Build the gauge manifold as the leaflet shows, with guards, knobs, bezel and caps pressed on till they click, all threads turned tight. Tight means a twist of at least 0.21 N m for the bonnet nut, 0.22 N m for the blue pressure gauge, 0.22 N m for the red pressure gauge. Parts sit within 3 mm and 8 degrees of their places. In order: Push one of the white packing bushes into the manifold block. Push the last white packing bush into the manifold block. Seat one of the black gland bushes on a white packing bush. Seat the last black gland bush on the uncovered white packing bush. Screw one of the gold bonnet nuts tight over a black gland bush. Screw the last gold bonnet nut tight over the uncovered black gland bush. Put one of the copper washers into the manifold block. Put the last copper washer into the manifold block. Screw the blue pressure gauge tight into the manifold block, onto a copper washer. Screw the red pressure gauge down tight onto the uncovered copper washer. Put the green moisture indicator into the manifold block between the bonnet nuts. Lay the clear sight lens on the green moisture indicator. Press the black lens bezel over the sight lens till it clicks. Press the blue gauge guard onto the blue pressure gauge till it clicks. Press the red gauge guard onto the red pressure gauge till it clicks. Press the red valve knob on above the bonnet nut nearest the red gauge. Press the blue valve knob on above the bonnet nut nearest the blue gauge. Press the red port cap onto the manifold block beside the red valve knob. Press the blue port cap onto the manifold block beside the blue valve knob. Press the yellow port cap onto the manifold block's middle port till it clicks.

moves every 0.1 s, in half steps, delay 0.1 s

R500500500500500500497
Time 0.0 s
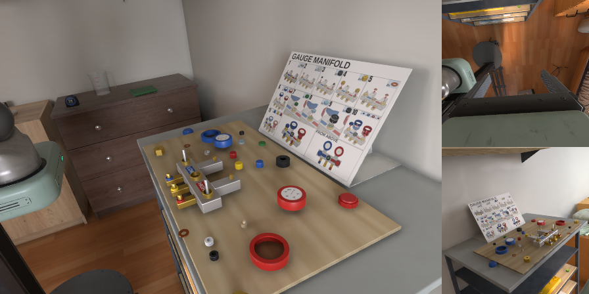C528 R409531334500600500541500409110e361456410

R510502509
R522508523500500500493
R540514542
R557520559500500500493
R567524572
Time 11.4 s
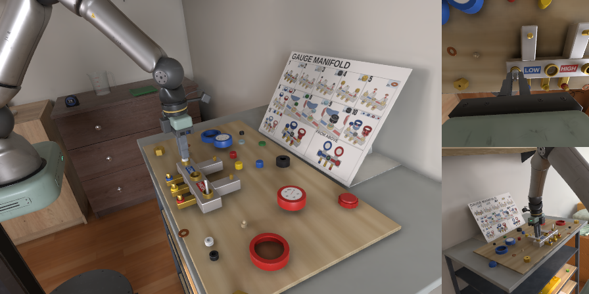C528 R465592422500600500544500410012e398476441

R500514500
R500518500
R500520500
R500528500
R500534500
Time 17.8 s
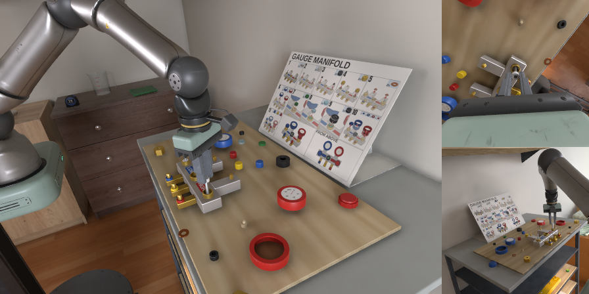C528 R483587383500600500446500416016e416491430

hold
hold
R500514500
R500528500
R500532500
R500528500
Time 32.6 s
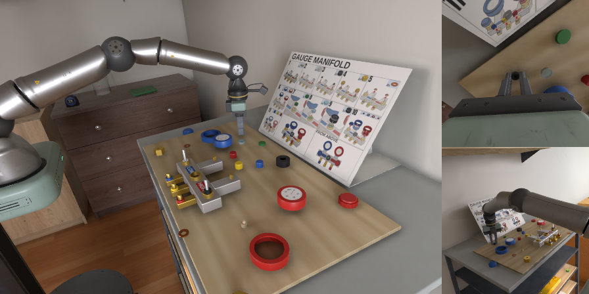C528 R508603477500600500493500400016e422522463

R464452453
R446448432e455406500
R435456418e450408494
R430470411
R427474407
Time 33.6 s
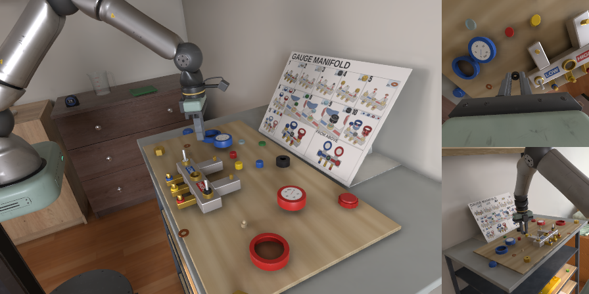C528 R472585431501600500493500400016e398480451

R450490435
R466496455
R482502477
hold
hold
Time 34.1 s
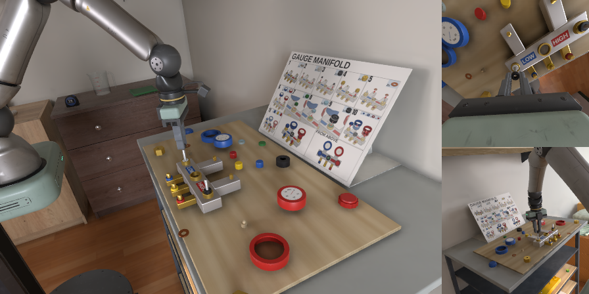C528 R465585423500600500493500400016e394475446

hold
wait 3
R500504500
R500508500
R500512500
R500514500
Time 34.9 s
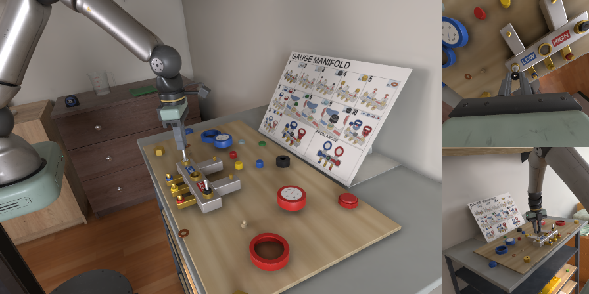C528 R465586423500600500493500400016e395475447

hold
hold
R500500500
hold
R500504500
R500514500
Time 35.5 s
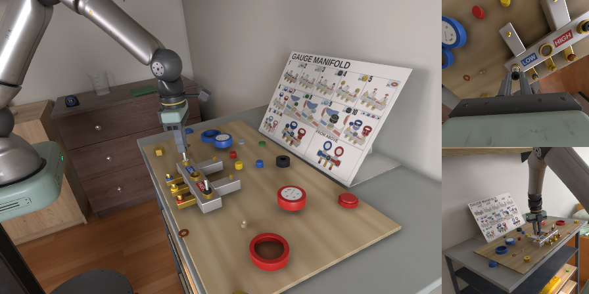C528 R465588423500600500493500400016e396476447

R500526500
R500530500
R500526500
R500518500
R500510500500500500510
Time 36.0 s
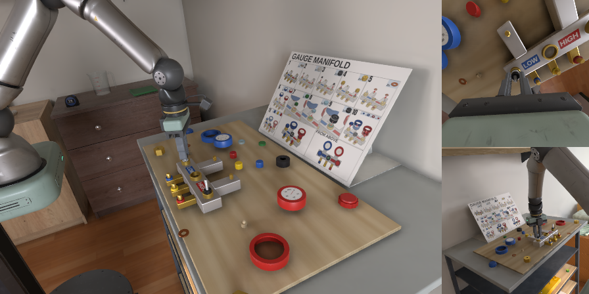C528 R465595423500600500493500400016e399479447

R500504500500500500506
R500498500
R500488500
R500478500
R500484500
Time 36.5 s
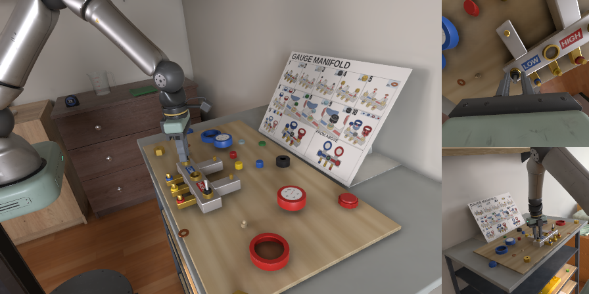C528 R465593423500600500493500400022e398478447

R500494500500500500490
hold
R500502500
R500508500
R500514500
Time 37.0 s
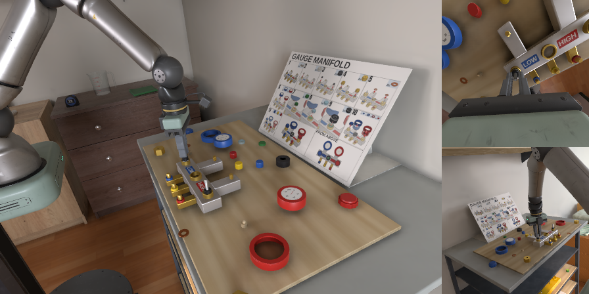C528 R465592423500600500493500400012e398478447

R500518500
R500522500
R500532500
R500540500
hold
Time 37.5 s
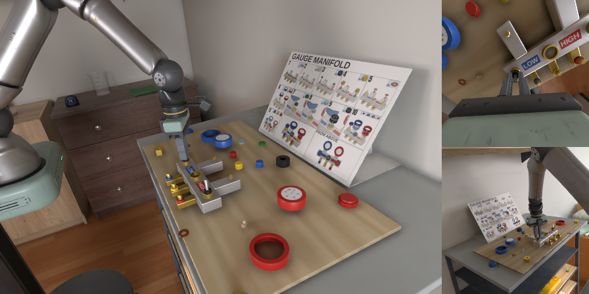C528 R465594423501600500493500400012e399478447

R500538500
hold
hold
R500516500
R500496500500500502514
R500474500e487492504
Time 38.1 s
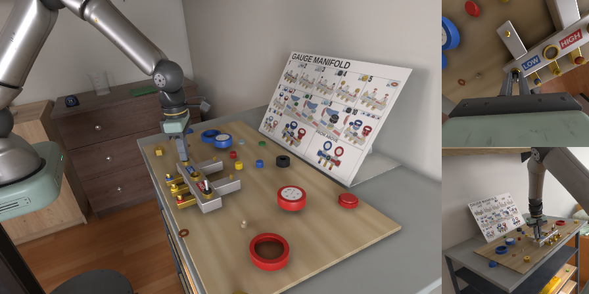C528 R465594423500600500493500400026e399478446

R497454505500500500508
R484446523500496500500
R467452542500492500504
R446482564498490500500
R435514580498488500504
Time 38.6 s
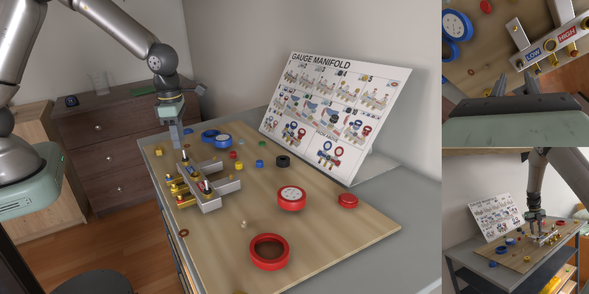C528 R460583429500600500497500400038e387471448

R433534584500486500500
R435542582500486500503
R438546578500488500500
R443546571500488500500e481504532
R459542548e495510527
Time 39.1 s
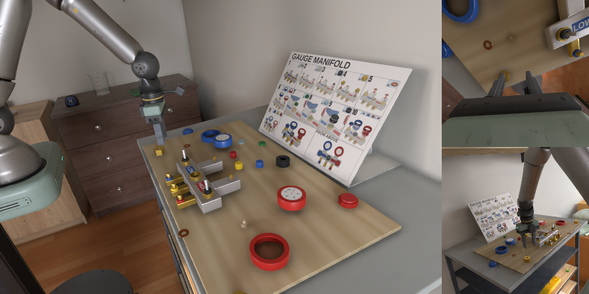C528 R442593452500600500509500400045e378470455

R478536526502496502500e507512519
R493520509e508508509
Re504502501
R500500498500500500500
hold
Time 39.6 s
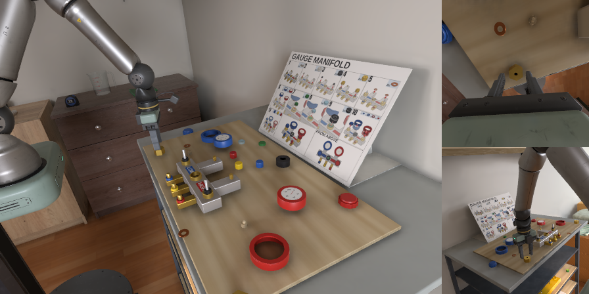C528 R438599457500600500512500401045e379471458

hold
R500512500
R500524500
R500528498
R500524498
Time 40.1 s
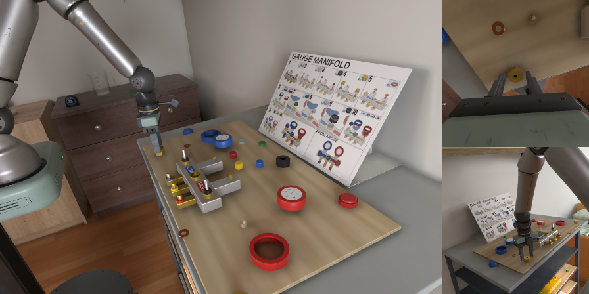C528 R437604457500600500512500401045e382473459

hold
R500504502500500500479
hold
R500500500
hold
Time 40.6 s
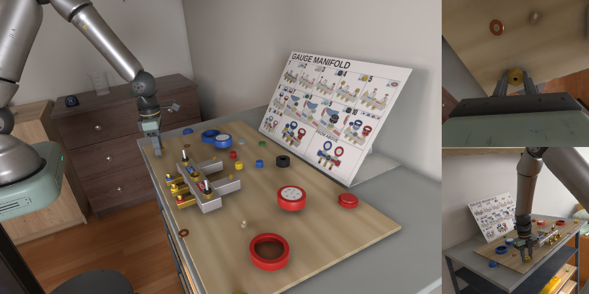C528 R438605457500600500512500401031e383474459

R500498498500498500500
R505486493500488500500
R512472486500474500490
R524464474500448500500
R532462462500426500500
R537462455500416500500
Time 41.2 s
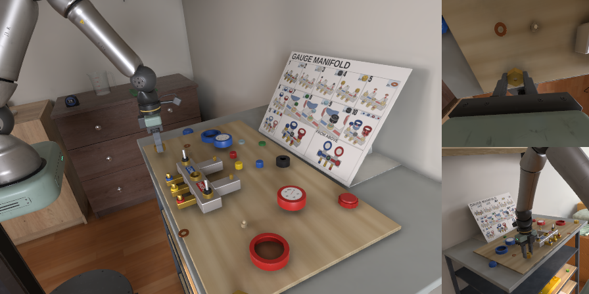C528 R442598451500600500548500412031e384470451

R537464453500412500500
R539470455500412500500
R539472453500410498500
R539474453500410498500e514496461
R537474453500410500500e514500465
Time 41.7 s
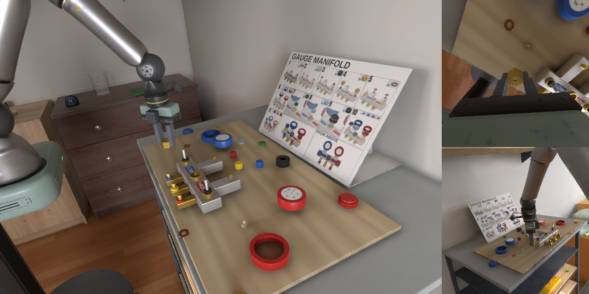C528 R453589438500600500598500480031e387468438

R537476455500410500500
R537476455500412500500
R537484455500414500500
R534494460500420500500
R525500469500438500500
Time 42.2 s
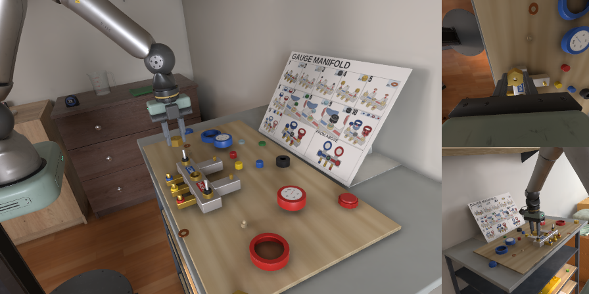C528 R462584427500600500585500552031e393469427

R519500479500458498500
R509500490500478498500
hold
R500500500
hold
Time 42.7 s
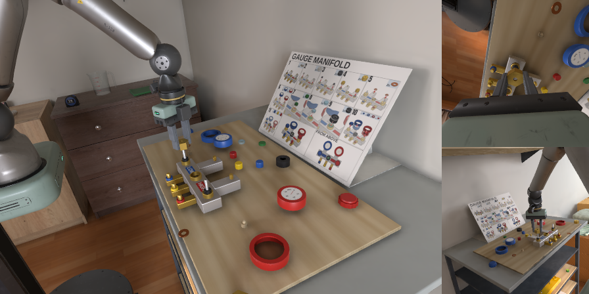C528 R465584423500600500568500574031e394470425

hold
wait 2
R500502500
R500504500
R500506500
R500506500
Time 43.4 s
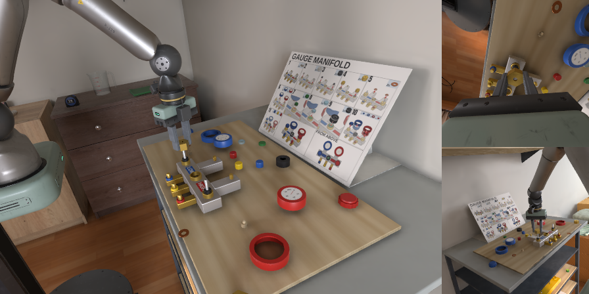C528 R465585422500600500568500573031e395470425

R500510500
R500512500
R500508500
hold
R500500500
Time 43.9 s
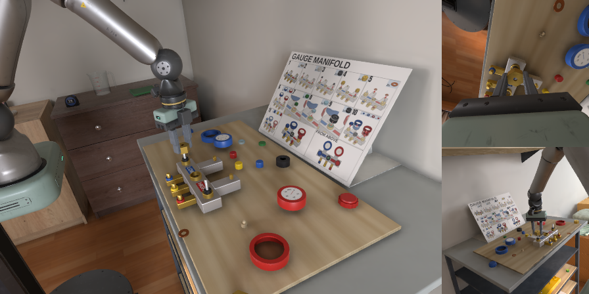C528 R465587423500600500568500573031e396471425

hold
R500502500
R500516500
R500532500
R500538500
R500534498
R500520498
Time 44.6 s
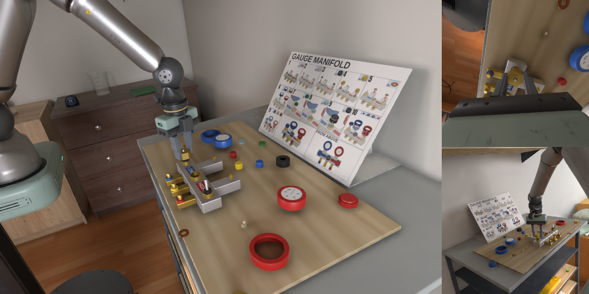C528 R466595422500600500568500573032e400474425

R500512500500508500500
R500512500500548500500e506508523
R500506500500592500500e502506538
R500504500500612500500
R500504500500616500500
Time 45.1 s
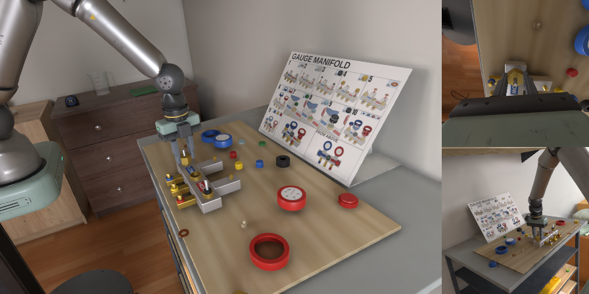C528 R465596423500600500597500524031e400475431

R500504500500616500500
R500504500500616500500
R500504500500616500500e502514546
R500504500500616500500
R500504500500616500500
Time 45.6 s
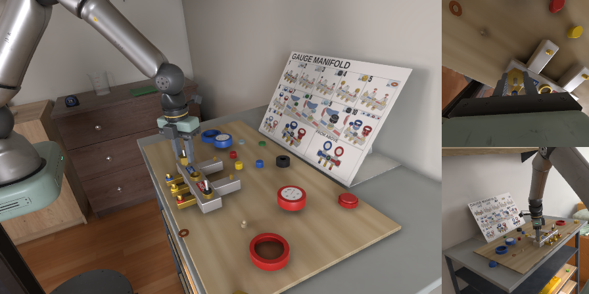C528 R465596423500600500565500424031e400477442

R500504500500618500500
R500504500500618500500e502522546
R500504500500616500500
R500504500500616500500
R500504500500616500500
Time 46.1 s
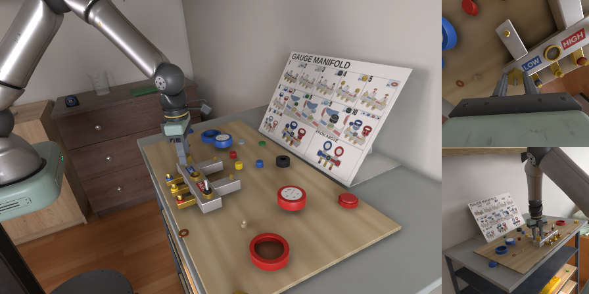C528 R465596423500600500471500404031e400483453

R500504500500616500500e504530546
R500504500500616500500
R500504500500616500500
R500504500500616500500e503536544
R500504500500616500500
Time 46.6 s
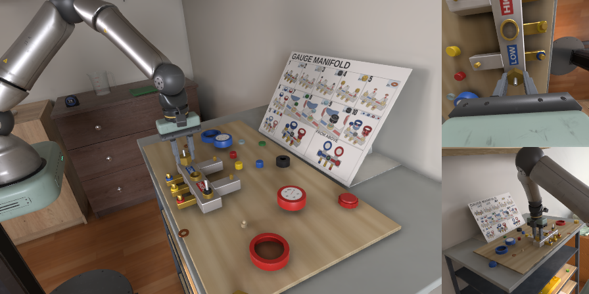C528 R465596423500600500400500494031e401491465

R500504500500616500500
R500504500500616500500e502540538
R500504500500612500500
R500504500500586500500
R500504500500554500513
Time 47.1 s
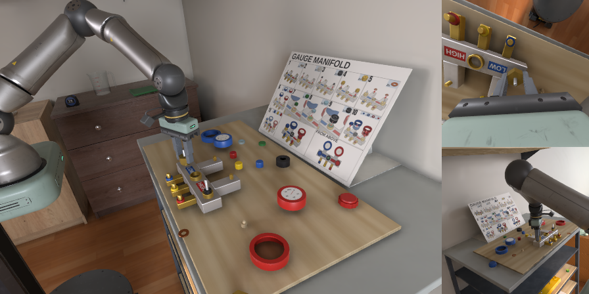C528 R465596423500600500437500578031e401500474

R500504500500526500500
hold
R500498500
R500498500500492500500
R500500500500452500500e499490492
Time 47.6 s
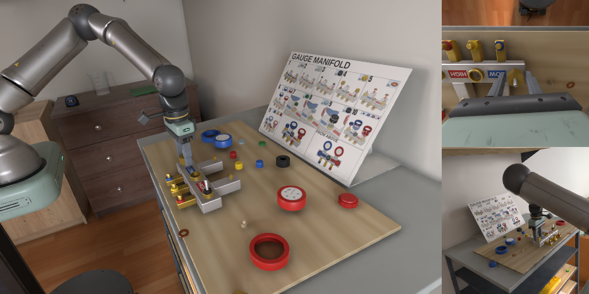C528 R465597422500600500449500586044e402500474

R500500500500410500500
R500500500500394500500
R500498500500390500500e499466468
R500498500500388500500
R500500500500388500500
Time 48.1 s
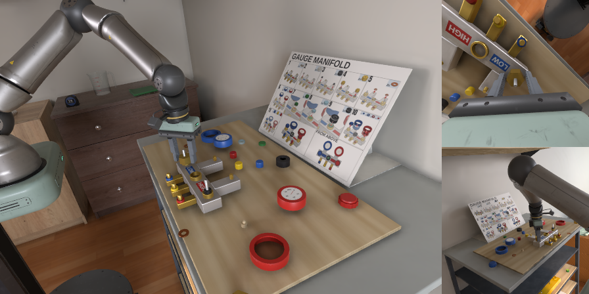C528 R465596423500600500400500506044e401492466

R500500500500390500500e500472464
R500500502500390500500
R500500500500390500500
R500498498500390500500
R500498500500390500500e500478462
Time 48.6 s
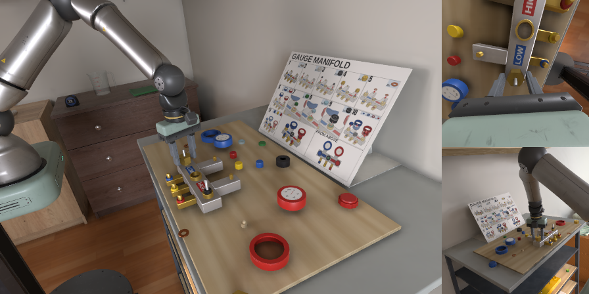C528 R465597422500600500438500422044e400483455

R500500500500388500500
R500500500500388500500
R500500500500390500500
R500500500500390500500e500488465
R500500500500390500500
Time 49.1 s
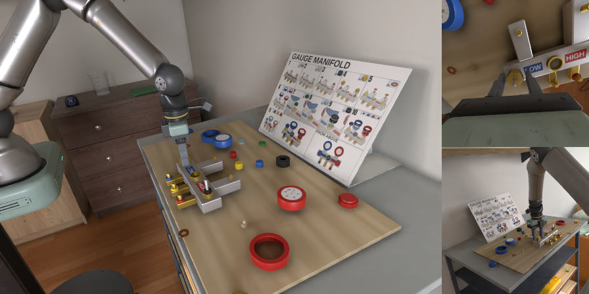C528 R465596423500600500539500408044e400478444

R500500500500390500500
R500498500500390500500
R500498500500390500500
R500500500500390500500
R500500500500390500500e501494469
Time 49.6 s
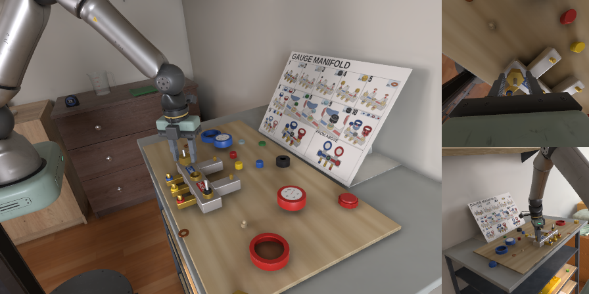C528 R466596422500600500600500500044e400475432

R500500500500390500500
R500500500500388500500
R500500498500394500500
R500500500500414500500
R500500502500438500480
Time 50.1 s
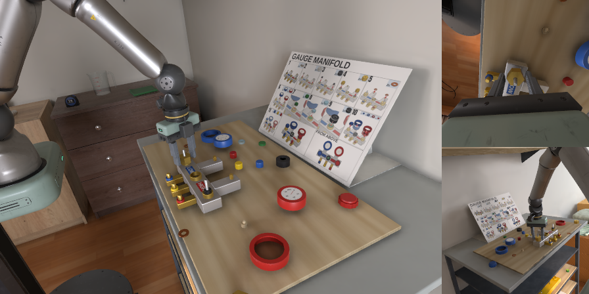C528 R465596422500600500560500580044e401474424

R500500500500468500500
hold
hold
hold
hold
R500500500500548500490e497500521
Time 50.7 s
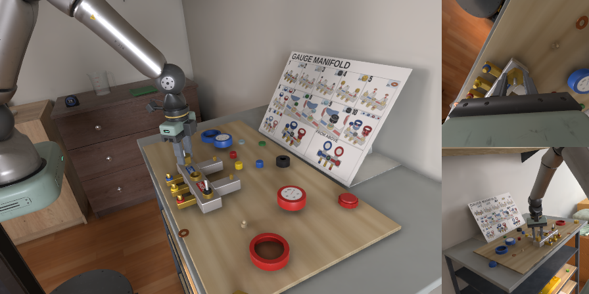C528 R466596422500600500547500588032e401474422

R500500500500596500500
R500500500500610500500
R500500500500612500500
R500500500500612500500e499504541
R500500500500612500500
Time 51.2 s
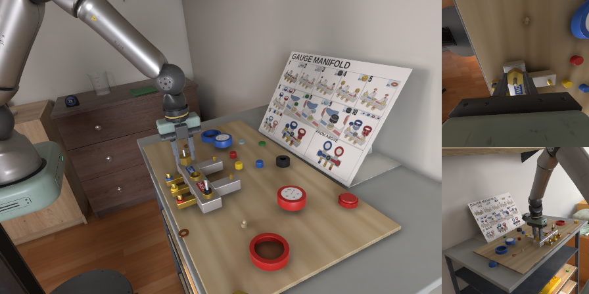C528 R465596422500600500599500513031e401475432

R500500500500612500500
R500500500500612500500
R500500500500612500500e499512543
R500500500500612500500
R500500500498612500500
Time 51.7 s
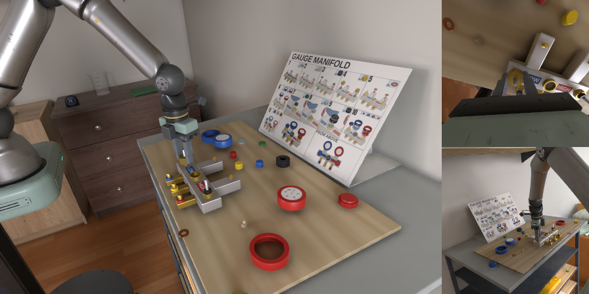C528 R465596423500600500558500418031e400478443

R502500500498612500500
R502500500500612500500e501520544
R502500500500612500500
R500500500500612500500
R500500498500610500500
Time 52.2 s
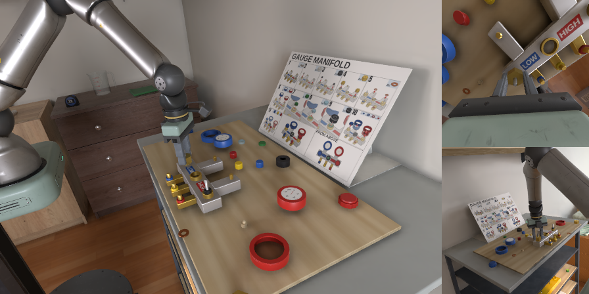C528 R465596423500600500455500411031e400483454

R500500498500612500500e501528544
R500500498500612500500
R500500498500612500500
R500500498500612500500
R500500498500612500500e503536540
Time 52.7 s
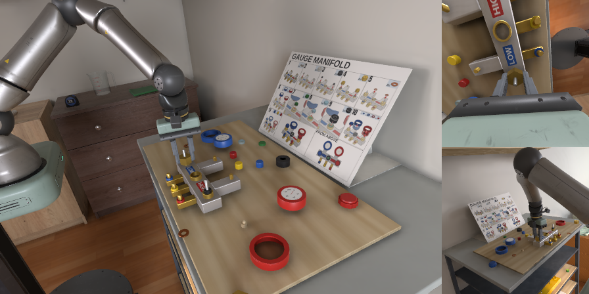C528 R465596423500600500400500508031e401491465

R500500498500612500500
R500500498500612500500
R500500498500608500500e503536532
R500500500500582500500
R500500500500552500513
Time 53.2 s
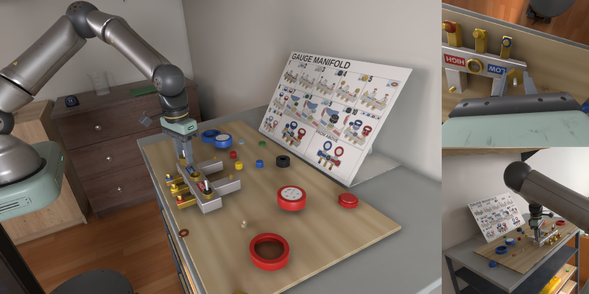C528 R466597423500600500446500584031e401500474

R500500500500524500500
hold
hold
R500500500500492500500
R500500500500454500500
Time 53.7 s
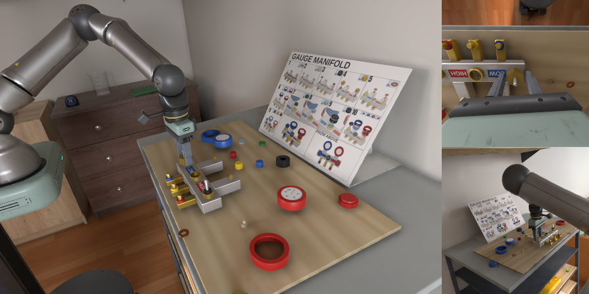C528 R466596423500600500445500583044e401501475

R500500498500410500500e498476478
R500500498500392500500
R498500500500390500500
R500498500500390500500
R500500500500388500500e498470466
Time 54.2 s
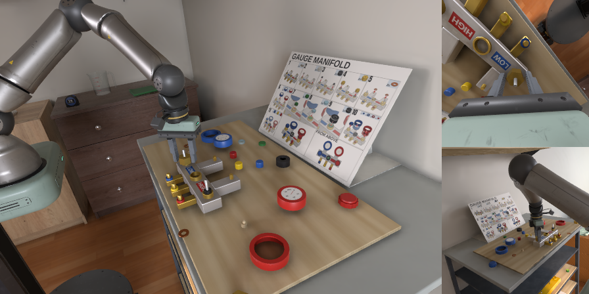C528 R465596422500600500400500507044e401492466

R500500500500388500500
R500500500500390500500
R500500500500390500500
R500500500500390500500e500476464
R500498500500390500500
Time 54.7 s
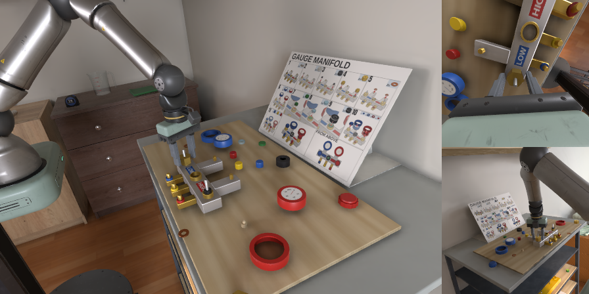C528 R465597422500600500456500410044e401484456

R500500500500390500500
R500500500500388500500
R500500500500388500500
R500500500500390500500e500486465
R500500500500390500500
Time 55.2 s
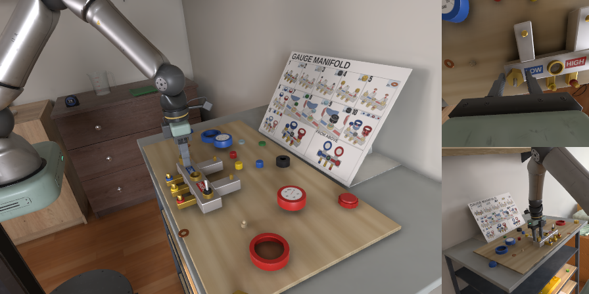C528 R465597422500600500558500418044e401479444

R500500502500390500500
R500500500500390500500
R500500500500390500500
R500500500500390500500e499492468
R500498500500390500500
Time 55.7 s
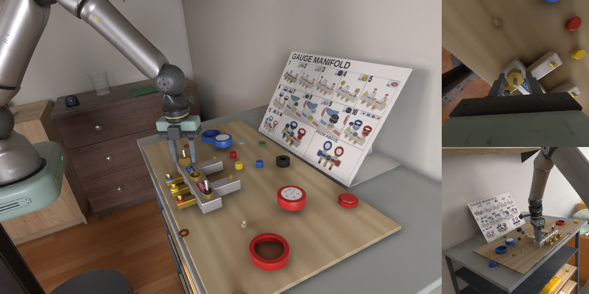C528 R466597422500600500600500500044e401476433

R500500500500390500500
R500500498500390500500
R500500500500394500500
R500500500502414500500e500496478
R500500500502438500480
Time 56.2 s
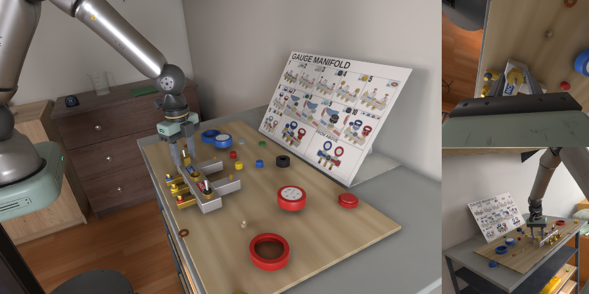C528 R466596422500600500555500584044e401474424

R498500502500468500500
R500500500500490500500
hold
hold
hold
R500500500500548500490
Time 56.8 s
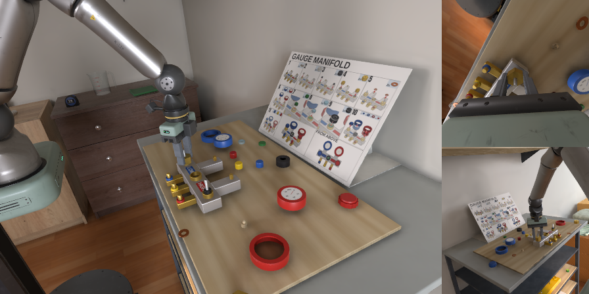C528 R465596423500600500542500591032e401474423

R500500500500596500500
R500500500500610500500
R500500500500610500500
R500500500500610500500
R500500500500610500500e499508543
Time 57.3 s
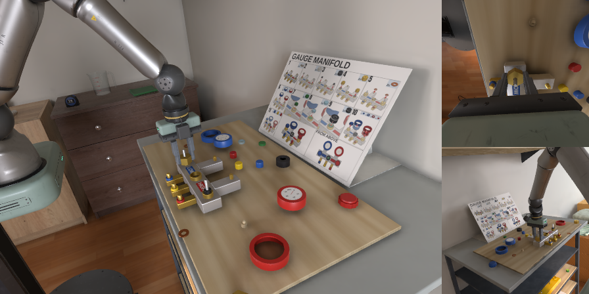C528 R465597423500600500599500514031e401475431

R500500500500610500500
R500500500500608500500
R500500500500608500500
R500500500500610500500
R500500500500610500500e501516544
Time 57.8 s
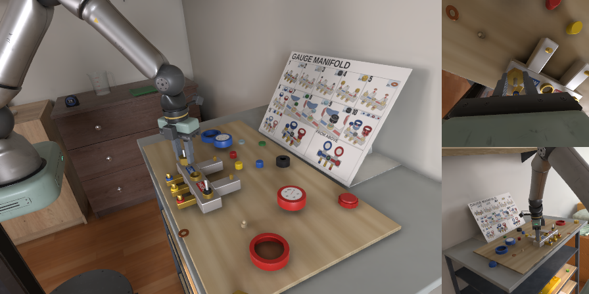C528 R465597423500600500561500421031e400478442

R500500500500610502500
R500500500500610502500
R500500500500610502500
R500500500500610502500e501526544
R500500500500610502500
